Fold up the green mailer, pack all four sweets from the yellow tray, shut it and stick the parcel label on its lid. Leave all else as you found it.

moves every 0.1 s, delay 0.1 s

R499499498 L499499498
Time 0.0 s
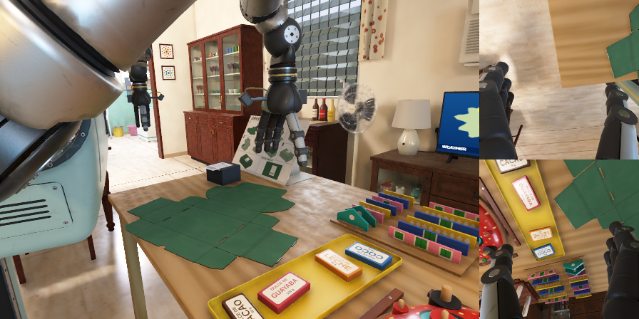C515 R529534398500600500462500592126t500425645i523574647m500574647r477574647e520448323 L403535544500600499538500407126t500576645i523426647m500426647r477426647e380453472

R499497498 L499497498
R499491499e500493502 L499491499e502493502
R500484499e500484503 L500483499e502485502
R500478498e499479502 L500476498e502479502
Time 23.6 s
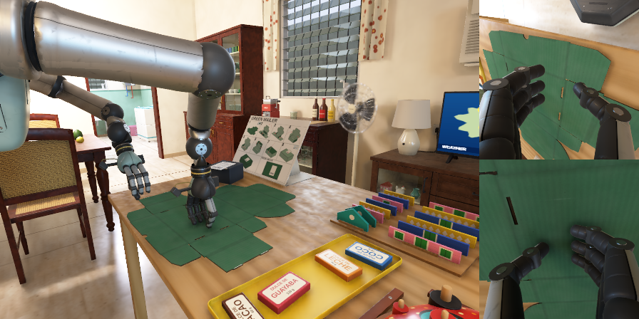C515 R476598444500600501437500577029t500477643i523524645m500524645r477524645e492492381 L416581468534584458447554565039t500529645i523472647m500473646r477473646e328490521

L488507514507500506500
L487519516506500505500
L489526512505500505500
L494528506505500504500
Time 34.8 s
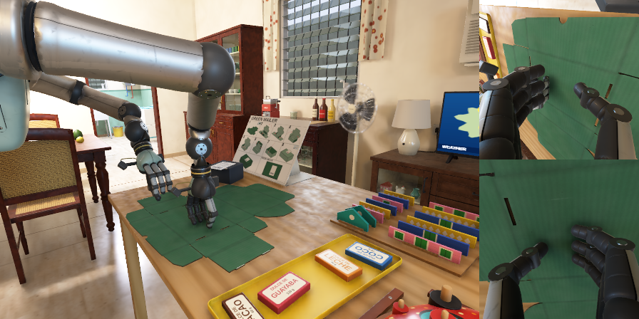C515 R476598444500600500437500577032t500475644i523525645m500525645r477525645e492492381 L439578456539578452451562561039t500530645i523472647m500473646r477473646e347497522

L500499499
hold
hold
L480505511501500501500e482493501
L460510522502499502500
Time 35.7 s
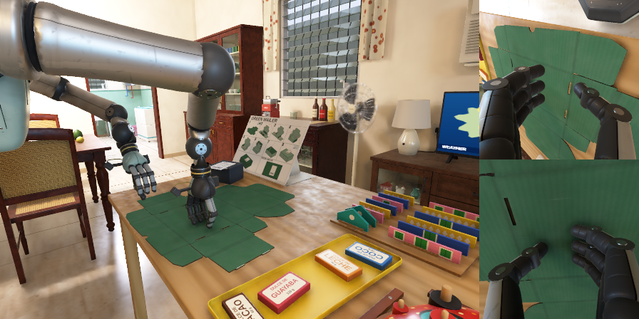C515 R476598444500600500437500577032t500475644i523525645m500525645r477525645e492492381 L418583469538581455449559563039t500530645i523472647m500473646r477473646e325492520

L480518510501499501500
L493522503
L500520499
L502515498
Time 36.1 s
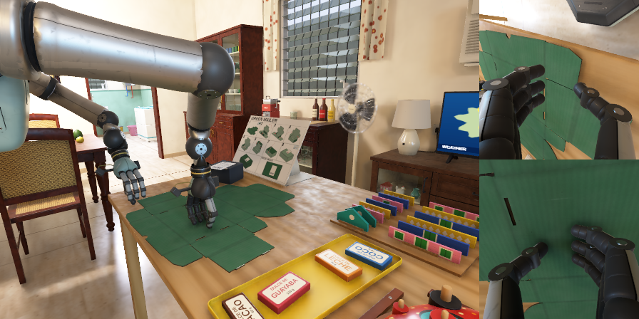C515 R476598444500600500437500577032t500475644i523525645m500525645r477525645e492492381 L411591473537581455448558563039t500530645i523472647m500473646r477473646e322493519

L502510496
L503507496
L505504494
L506502491t500502501
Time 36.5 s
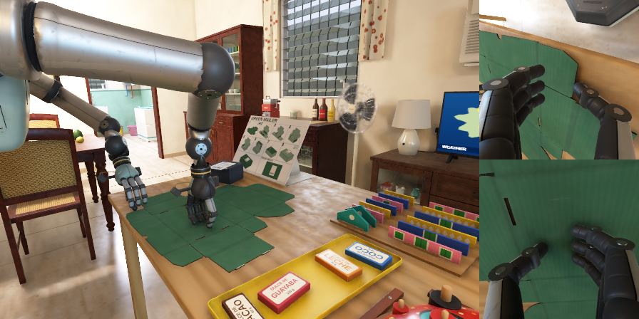C515 R476598444500600500437500577032t500475644i523525645m500525645r477525645e492492381 L412595472537581456448558563037t500527644i523472647m500473646r477473646e324495520

L507501490t500504501e511503502
L507501490e511502502
L507502491t500503501
hold
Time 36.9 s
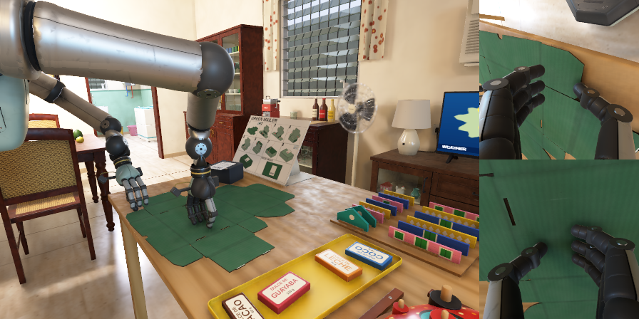C515 R476598444500600500437500577033t500474644i523525645m500525645r477525645e492492381 L413594470537582457447557563039t500530644i523472647m500473646r477473646e327495520

Lt500502502
Lt500501502
hold
Lt500501502
L504503494
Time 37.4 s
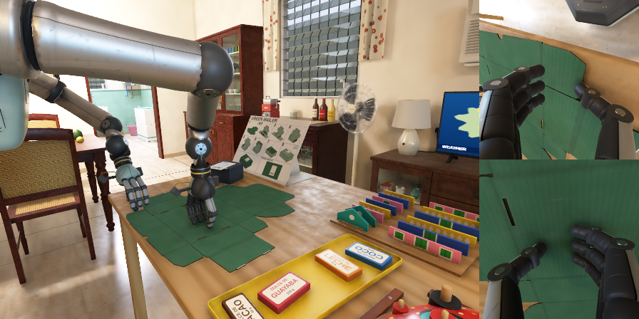C515 R476598444500600500437500577033t500474644i523525645m500525645r477525645e492492381 L414594469536583457447556563040t500530644i523472647m500473646r477473646e327495520

L504501494
L504498494t500500502
L504494494
L504490494t500497501
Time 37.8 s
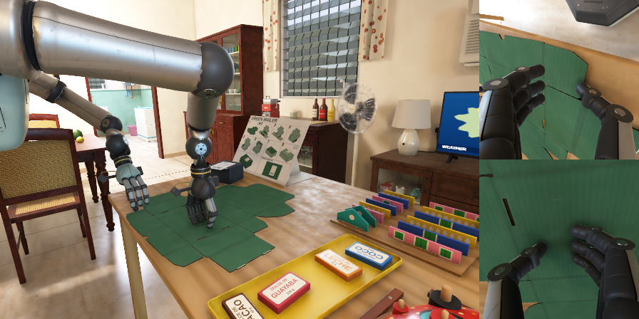C515 R476598444500600500437500577033t500474644i523525645m500525645r477525645e492492381 L414593469536583457447556563044t500535646i523472647m500473646r477473646e327495520

L505486494t500494500
L506483493t500492499
L507483492t500490498
L506485492t500494498
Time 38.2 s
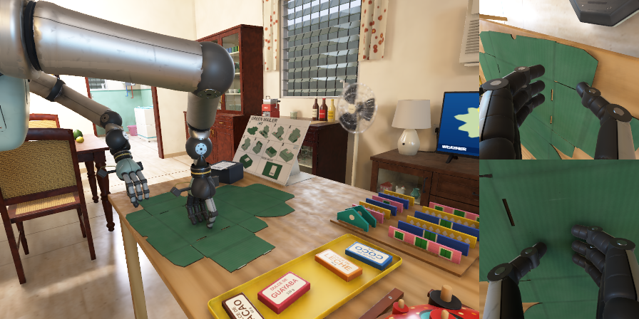C515 R476598444500600500437500577034t500474644i523525645m500525645r477526645e492492381 L416587466537582456448558563040t500530646i523472647m500473646r477473646e327493521

L506487492t500499499
L505488493501500500500
L500489501504500503500
L494492508507500506500
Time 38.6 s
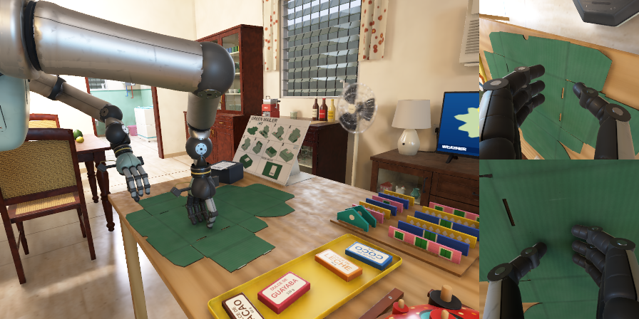C515 R476598444500600500437500577034t500474644i523525645m500525645r477526645e492492381 L417582465536583458447555564039t500529645i523472647m500473646r477473646e328492521

L489502513507500506500
L486514515506500506500
L488524513505500505500
L492528509505500505500
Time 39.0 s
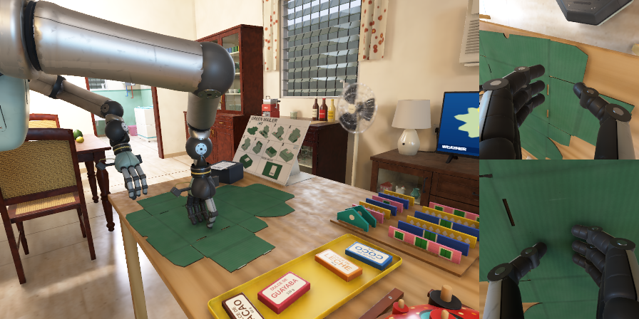C515 R476598444500600500437500577034t500474644i523525645m500525645r477526645e492492381 L412587471529590466443545569039t500529645i523472647m500473646r477473646e329492521

L497527502505501504500
L503522496505500503500e522509502
L508513490505500504500
L511504487507500506500
